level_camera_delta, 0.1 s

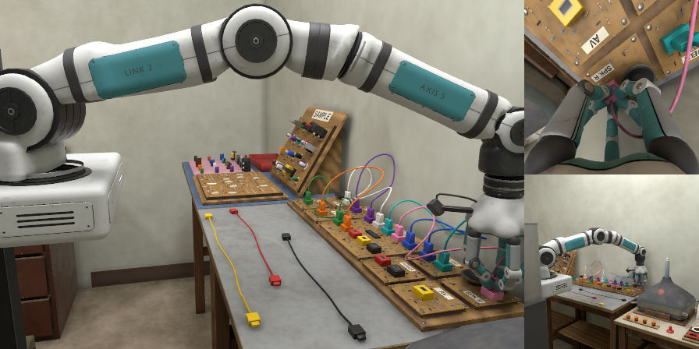R 385 324 645, 3 100 0, 97 -2 22, 6, tips 0 -11 144, 14 0 140, 5 10 140, -5 10 141, -14 -1 141. Base. Camera 373, 0 22 98, 100 0 0

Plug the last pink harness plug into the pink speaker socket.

R498515501500500501523t500531473i465507468m481471468r519471467l536506468 B500500500
